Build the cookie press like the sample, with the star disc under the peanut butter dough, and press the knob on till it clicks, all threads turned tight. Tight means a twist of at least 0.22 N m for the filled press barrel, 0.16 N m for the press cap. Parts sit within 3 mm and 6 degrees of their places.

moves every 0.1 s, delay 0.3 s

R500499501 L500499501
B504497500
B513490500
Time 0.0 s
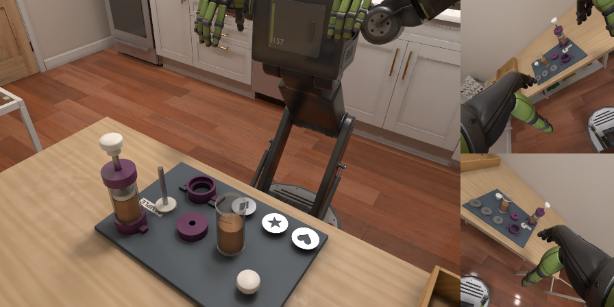C538 R497574459499600499445499417096t515488623i521606624m504606625r487607622l472604602e445541516 L563568452499600500554500584096t515512623i521394624m504394625r487393622l472396602e653525466

B525480500
L492500498 B535472500
B541468499
B543467499
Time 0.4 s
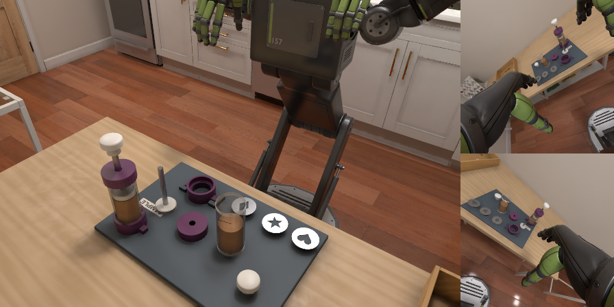C538 R495574459499600499445499416096t515488623i521606624m504606625r487607622l472604602e443541515 L561568451498600500554501584096t515512623i521394624m504394625r487393622l472396602e650525465

B541468500
B533474500
B522483500
B510493500
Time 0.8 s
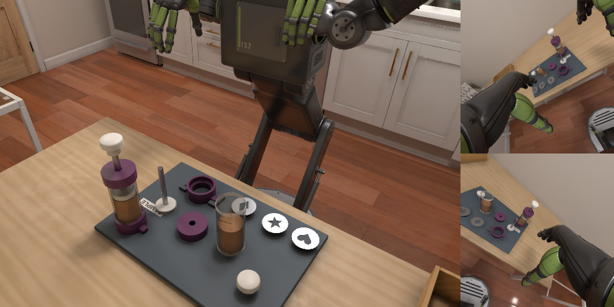C538 R470575450500600500445500417096t515488623i521606624m504606625r487607622l472604602e421542508 L535568442500600500554500584096t515512623i521394624m504394625r487393622l472396602e629524458

hold
hold
hold
hold
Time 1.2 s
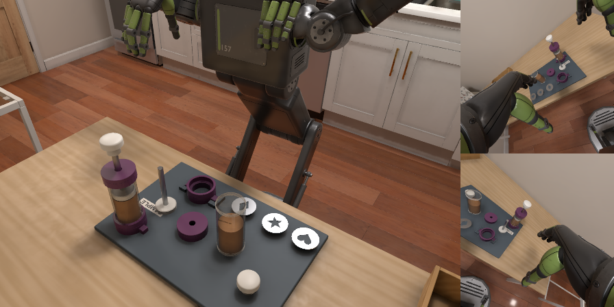C538 R460575447500600500445500417096t515488623i521606624m504606625r487607622l472604602e409541503 L525568439500600500554500584096t515512623i521394624m504394625r487393622l472396602e617525453

hold
hold
hold
hold
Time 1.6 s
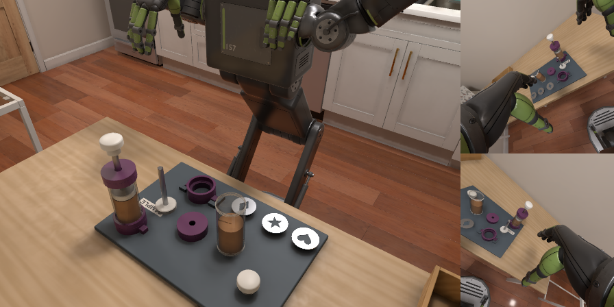C538 R462574447499600499445499417096t515488623i521606624m504606625r487607622l472604602e410541503 L527568439499600500554500584096t515512623i521394624m504394625r487393622l472396602e617525453

hold
hold
Li501500500m501500500r500516501l500505502
Li502500500r500543492l502529507
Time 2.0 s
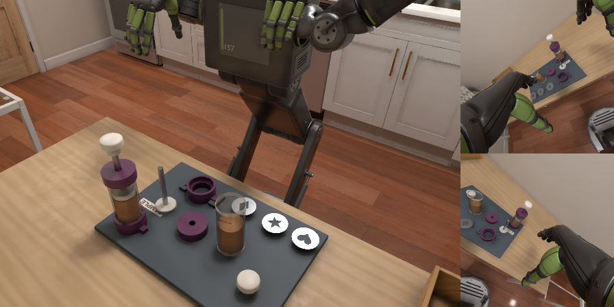C538 R462574447500600500445499417096t515488623i521606624m504606625r487607622l472604602e409541503 L527568439499600500554500584096t515512623i521394624m504394625r487393622l472396602e617525453

Li502500500m502500500r502561465l506557491
Lr503546448l507557463
Ll504530455
Lr501503482l500506469
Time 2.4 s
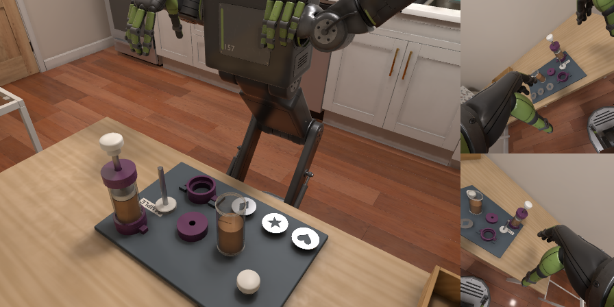C538 R462574447499600500445499417096t515488623i521606624m504606625r487607622l472604602e409541503 L527568439499600500554500584096t515512623i523395624m505394625r487428618l473417609e617525453

Ll500500491
R499499501 L499500500t500497501i500504501m500504500r500499496l501500496
R492499505e496498511 L499504495500502500500t500488501i500515501m500512500
R484500511e491497524 L499510489500505499500m500512500
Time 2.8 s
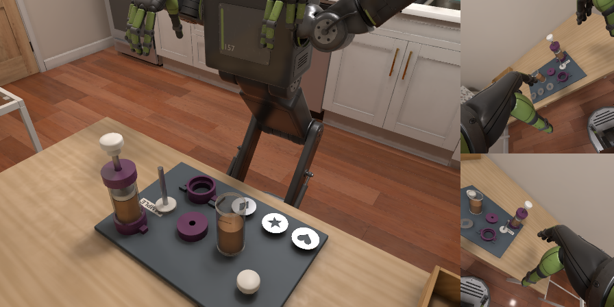C538 R462574447499600500445499417096t515488623i521606624m504606625r487607622l472604602e409541503 L527568439499600500554500584096t515512623i523394624m506394625r490461570l478461563e617525453

R474499517e485503533 L499521481500509499500t500488500i501511500m500512500
R467499522e481512537 L499531474499511500500t500490500i501504500m500506500
R463499525e480518541 L499536471499513501500t500494500i500504500m500505500
R461499525e483521543 L499537470500513500500t500496500i500501500m500501500
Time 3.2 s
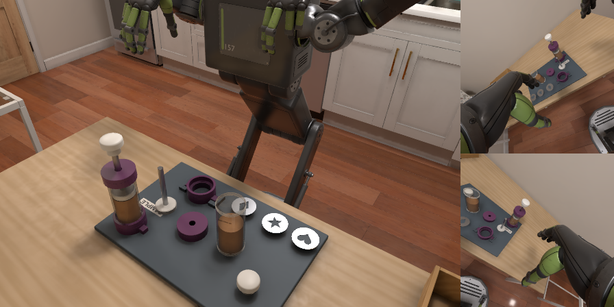C538 R457574450499600499445499417096t515488623i521606624m504606625r487607622l472604602e407541509 L527571435500600500558500581078t515501624i523409625m506406625r490460566l479461560e617526450

R463499525e487521542 L499537469500513500500t500486500i499507500m500507500r500500498l500499498
R467500523e491519538 L498537469499513501500t500497500i500501500m500502500r500500499l500500499
R474499518 L499537469499513501500t500503500m500501500
R483499512501500500500 L499537468499513501500m500499500r500500501l500500501
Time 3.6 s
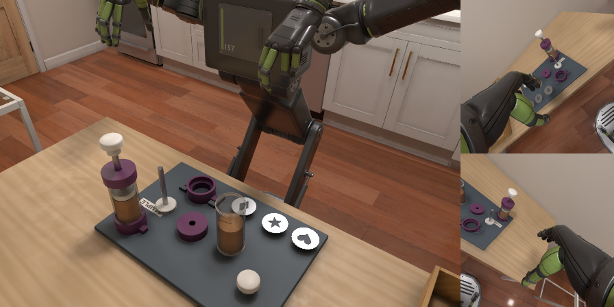C538 R440574461500600499445499417096t515488623i521606624m504606625r487607622l472604602e399548527 L526588422500600501573499569065t515492624i524413626m506411625r490460566l479461560e621540437

R492499506 L499537468499513500500
L499537467499513500500t500501500
L499537467499513501500
L499538468499513501500
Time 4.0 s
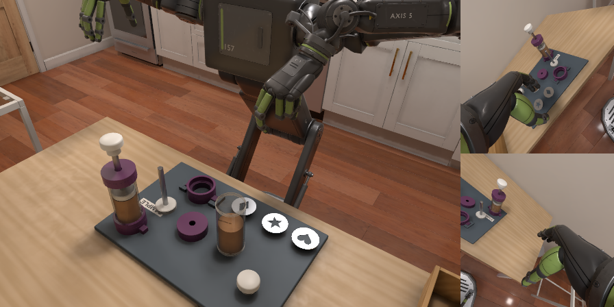C538 R431574468500600500445500416096t515488623i521606624m504606625r487607622l472604602e396555540 L526606408500600501585500553063t515492625i524414626m506414625r490460566l479461559e623556428

R500499501 L498537469499512501500
L498536469499512500500
L499530473499510500500
L499524480499507501500
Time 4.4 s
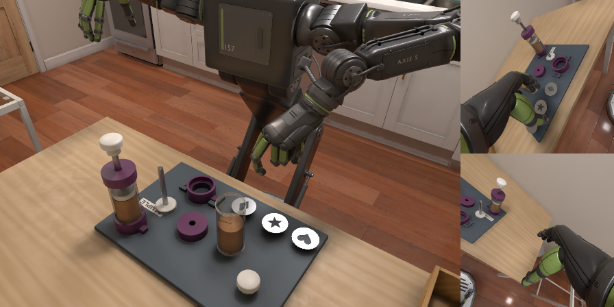C538 R430574468500600500445500417096t515488623i521606624m504606625r487607622l472604602e396555541 L526623393500600500594500534063t515492625i524414626m506414625r490460566l479461560e620561423

L499517489499505501500
L500511496
L501505499
L500501501500500500500
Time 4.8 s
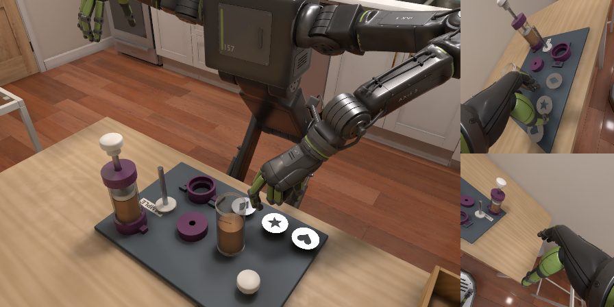C538 R430574468500600500445500417096t515488623i521606624m504606625r487607622l472604602e396555541 L526637383500600500598500521063t515492625i524414626m506414625r490460566l479461560e613560416

hold
hold
hold
hold
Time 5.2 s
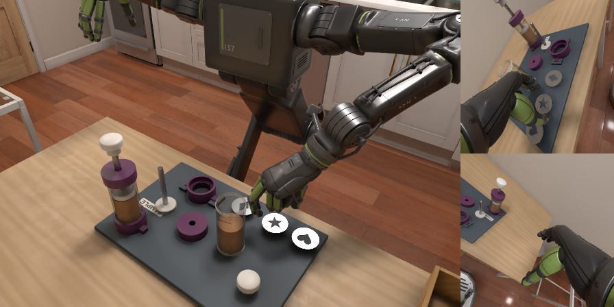C538 R430574468500600500445500417096t515488623i521606624m504606625r487607622l472604602e396555541 L526639382500600500598500520063t515492625i524414626m506414625r490460566l479461560e612561415

hold
R500498502 L501497502
hold
R500499502
hold
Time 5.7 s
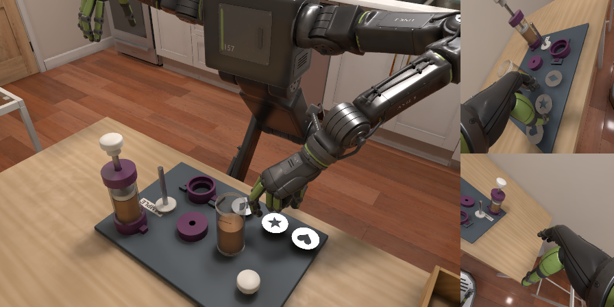C538 R430574468500600500445500417096t515488623i521606624m504606625r487607622l472604602e396555541 L526639382500600500598500520063t515492625i524414626m506414625r490460566l479461560e612561415

hold
L499507498500500501500
L499514495
L500515495500500501500
L500513497
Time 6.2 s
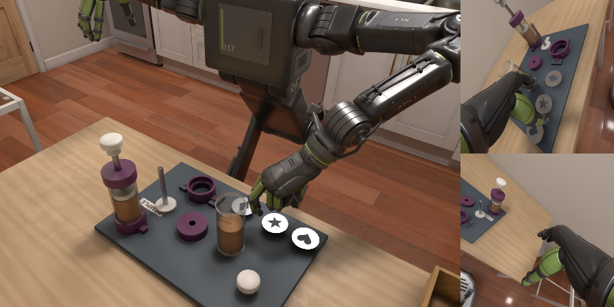C538 R430574468500600500445500417096t515488623i521606624m504606625r487607622l472604602e396555541 L526639382500600500598500520063t515492625i524414626m506414625r490460566l479461560e612561415

L500511499
L500508501
L500504501
hold
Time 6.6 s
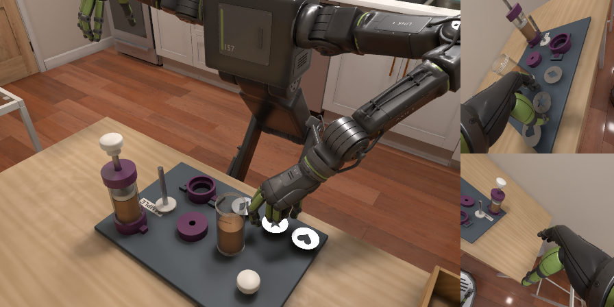C538 R430574468500600500445500417096t515488623i521606624m504606625r487607622l472604602e396555541 L525645380499600500598501520063t515492625i524414626m506414625r490460566l479461560e610563413

hold
hold
L500500501
L500501501
L501503501
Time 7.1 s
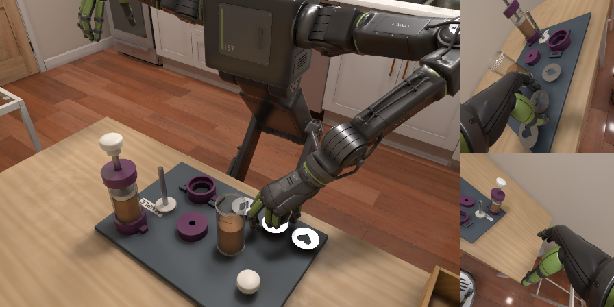C538 R430574468500600500445500417096t515488623i521606624m504606625r487607622l472604602e396555541 L525648380499600500598501520063t515492625i524414626m506414625r490460566l479461560e609564412

L500503501
L500503501
L500503501
L501499501
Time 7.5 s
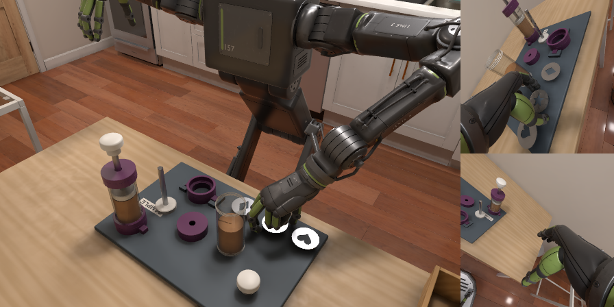C538 R430574468500600500445500417096t515488623i521606624m504606625r487607622l472604602e396555541 L526649380499600500598501520063t515492625i524414626m506414625r490460566l479461560e608564412

hold
hold
L500499501
hold
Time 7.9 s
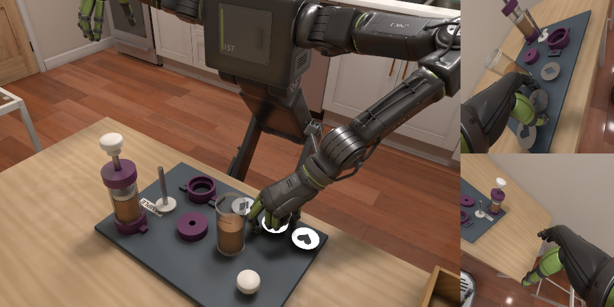C538 R430574468500600500445500417096t515488623i521606624m504606625r487607622l472604602e396555541 L525650380499600500598501520063t515493624i524414626m506414625r490460566l479461560e608564411

hold
L500496501
L500493501t500495500i500505500m500505500
hold
L501497501t500496500i500505500m500505500
Lt500496500i500505500m500505500
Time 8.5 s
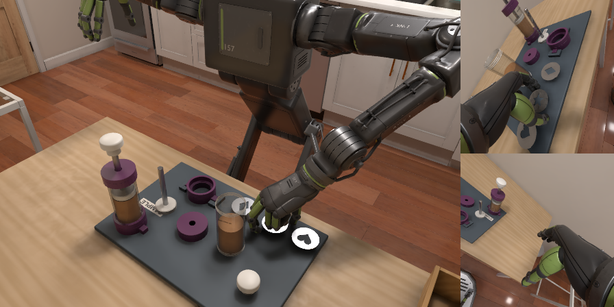C538 R430574468500600500445500417096t515488623i521606624m504606625r487607622l472604602e396555541 L525649380499600500598501520063t515493625i524414626m506414625r490460566l479461560e608564412

Lt500496500
Lt500501500
Lt500496500r500500499l500500499
Lt500494499m500502499r500500497l500500497
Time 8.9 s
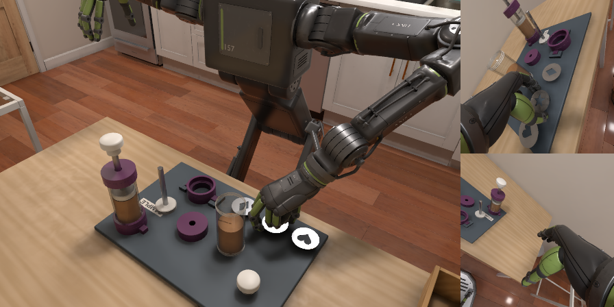C538 R430574468500600500445500417096t515488623i521606624m504606625r487607622l472604602e396555541 L526648380499600500598501520052t515487625i524421626m506420625r490460566l479461560e609564412

Lt500492499i500502499m500502499
Li500503499m500504499r500500497l501500497
Li500504500r500500497
Ll500499498
Lr500499498l500499498
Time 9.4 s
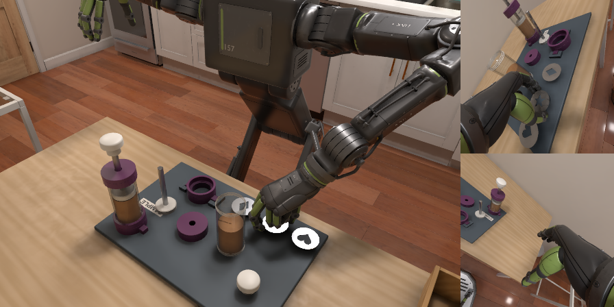C538 R430574468500600500445500417096t515488623i521606624m504606625r487607622l472604602e396555541 L526648380499600500598501520050t515486624i524422625m506421625r490460564l478461557e609564412

L500497501
L501487501
L500478503499500499500t501494500r499499499
L491479513
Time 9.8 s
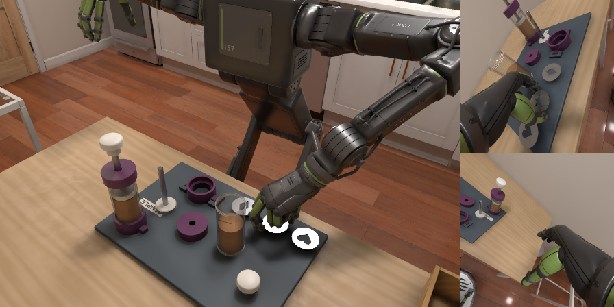C538 R430574468500600500445500417096t515488623i521606624m504606625r487607622l472604602e396555541 L526648380499600500598501520049t515486624i524422626m506422625r490460561l479460555e609564412

L481484525500500500500
L475488531
L473491533
L471493531501500501500
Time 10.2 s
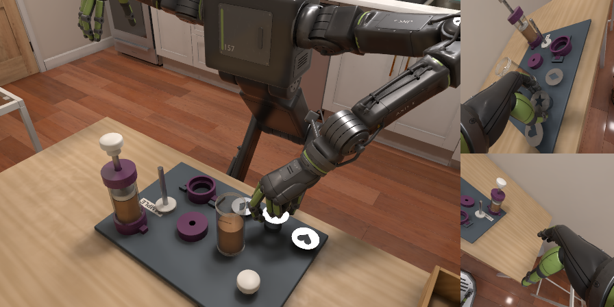C538 R430574468500600500445500417096t515488623i521606624m504606625r487607622l472604602e396555541 L524641382499600499598501520049t515487624i524423626m506422625r490459560l479460554e610561414

L468493528e463476492
L466493524
L464493520
L463493516
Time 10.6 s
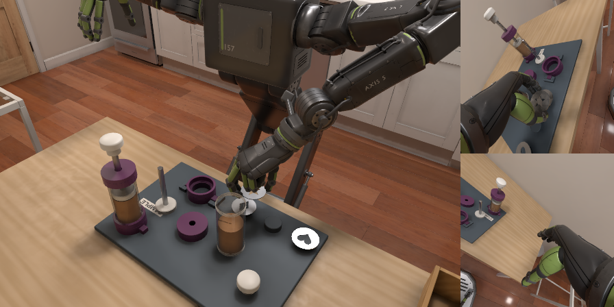C538 R430574468500600500445500417096t515488623i521606624m504606625r487607622l472604602e396555541 L512637394499600499598502520049t515487624i524423626m506422625r490459559l479460554e598548411

L464494512
L472497509500500500500
L481501506
L489503503
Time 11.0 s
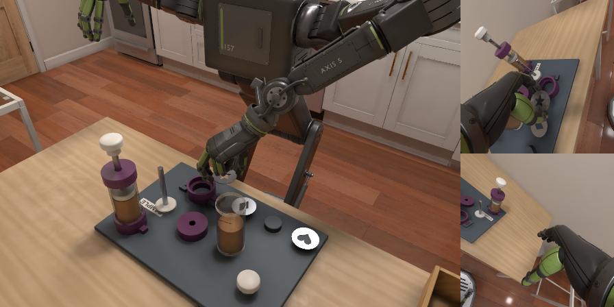C538 R430574468500600500445500417096t515488623i521606624m504606625r487607622l472604602e396555541 L495634403498600499598502520049t515487624i524423626m506422625r490459559l479460554e583544407

L496505502
L499506501
L500506501
L500506501
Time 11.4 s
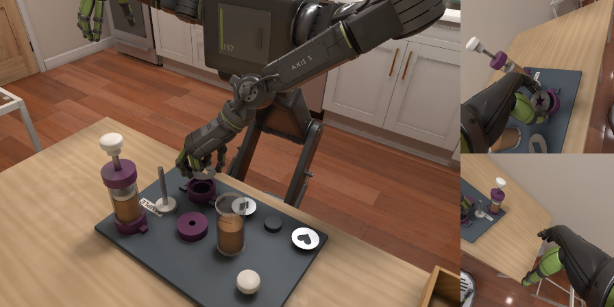C538 R430574468500600500445500417096t515488623i521606624m504606625r487607622l472604602e396555541 L485635405498600499598502520049t515487624i524423626m506422625r490459559l479460554e573545405

L501505501
L501503500
hold
hold
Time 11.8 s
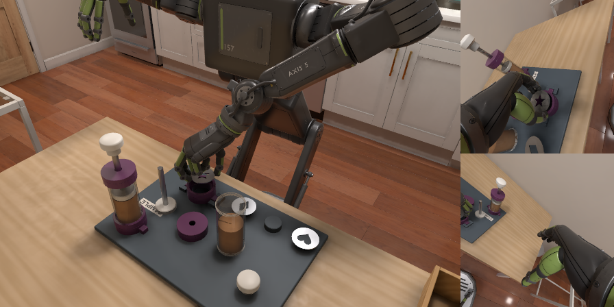C538 R430574468500600500445500417096t515488623i521606624m504606625r487607622l472604602e396555541 L484638405498600499598502520049t515487624i524423626m506422625r490459559l479460554e572548403

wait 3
L502499501
hold
hold
L501499500
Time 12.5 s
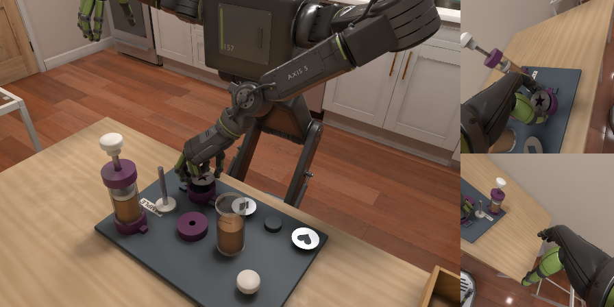C538 R430574468500600500445500417096t515488623i521606624m504606625r487607622l472604602e396555541 L484639405498600499598502520049t515487624i524423626m506422625r490459559l479460554e572549403

hold
L500500500
L499502498
L498504497
L498505498
L499504499t500495500i499502500m500502500
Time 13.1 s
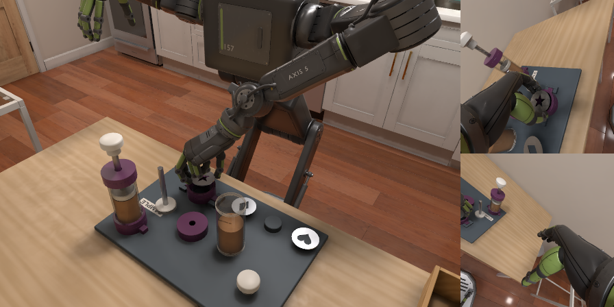C538 R430574468500600500445500417096t515488623i521606624m504606625r487607622l472604602e396555541 L484639405498600499598502520049t515487624i524423626m506422625r490459559l479460554e572549403

Lt500498500i500501500m500501500
Lt500501500i500499500m500499500
Lt500503500i500497500m500497500
Lt500505500i500495500m500495500
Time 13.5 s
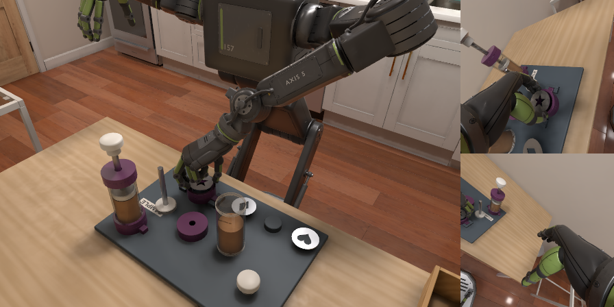C538 R430574468500600500445500417096t515488623i521606624m504606625r487607622l472604602e396555541 L484641404498600499598502520050t515487625i524422626m506422625r490459559l479460554e571551402

Lt500504500i500494500r500500501l500500501
Lt500501500m500497500r500501503l500500502
Lr500501505l500500503
Ll500500502
